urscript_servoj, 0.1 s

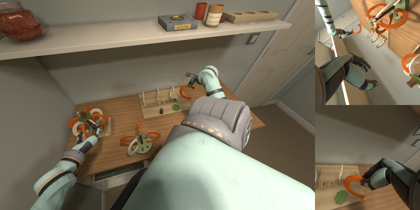R joints -25 29 56 113 57 -90 75, 182 -672 268, 38 4 -92, 15 -99 1, 2, tips 12 30 105, 17 43 106, 4 45 105. L joints 26 17 -51 111 31 -39 -60, 410 -109 306, 90 -37 -25, 38 92 2, 35, tips 12 -15 104, 18 -63 105, 3 -63 105. Torso joints 440. Base. Head -57 49. Camera 34 -68 750, 36 -55 -76, -84 -55 0
servoj([-0.4288, 0.5138, 0.9841, 1.9676, 1.0019, -1.5769, 1.3177]) # right
rq_move(250) # right
set_thumb([0.012, 0.030, 0.105]) # right
set_index([0.017, 0.043, 0.106]) # right
set_middle([0.004, 0.045, 0.105]) # right
servoj([0.4603, 0.2898, -0.8848, 1.9374, 0.5366, -0.6721, -1.0548]) # left
rq_move(143) # left
set_thumb([0.012, -0.015, 0.104]) # left
set_index([0.018, -0.063, 0.105]) # left
set_middle([0.003, -0.063, 0.105]) # left
set_torso([0.440])
set_base([0.000, 0.000, 0.0000])
set_head([-0.9940, 0.8551])

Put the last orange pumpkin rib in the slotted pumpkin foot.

servoj([-0.5681, 0.4367, 1.0039, 2.0132, 1.1860, -1.4319, 1.0308]) # right
rq_move(255) # right
set_thumb([0.014, 0.041, 0.101]) # right
set_index([0.017, 0.035, 0.103]) # right
set_middle([0.004, 0.042, 0.103]) # right
servoj([0.4598, 0.2889, -0.8845, 1.9372, 0.5357, -0.6733, -1.0544]) # left
rq_move(142) # left
set_base([0.000, 0.000, -0.0003])
